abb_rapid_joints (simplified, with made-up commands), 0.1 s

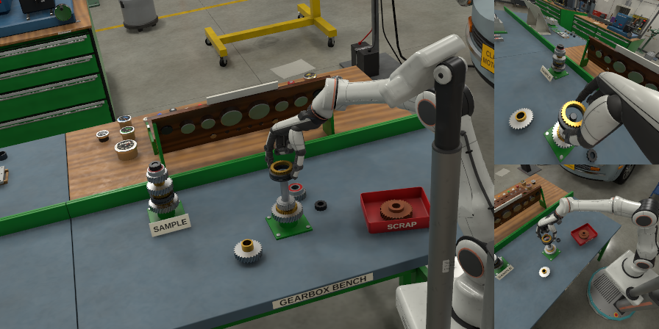R joints -27 19 92 26 47 -43, 586 417 214, -22 26 -94, 76 65 0, 48, tips 21 19 177, 22 112 178, 9 64 89, -14 60 80, -31 59 72. Torso joints 516. Base. Camera -1033 523 1249, 85 0 -53, -8 -99 -12
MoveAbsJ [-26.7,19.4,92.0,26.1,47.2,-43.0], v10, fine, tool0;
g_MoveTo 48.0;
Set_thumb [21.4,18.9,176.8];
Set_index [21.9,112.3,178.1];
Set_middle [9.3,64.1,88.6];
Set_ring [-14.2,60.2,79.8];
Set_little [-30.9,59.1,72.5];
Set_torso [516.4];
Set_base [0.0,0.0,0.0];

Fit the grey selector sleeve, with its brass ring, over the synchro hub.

MoveAbsJ [-26.5,21.9,95.7,33.6,41.8,-48.6], v300, fine, tool0;
g_MoveTo 32.7;
Set_thumb [23.2,48.2,172.7];
Set_index [24.5,83.3,173.1];
Set_middle [9.3,64.2,88.5];
Set_ring [-14.6,59.8,79.9];
Set_little [-30.3,59.0,72.4];
Set_base [0.1,0.1,0.0];
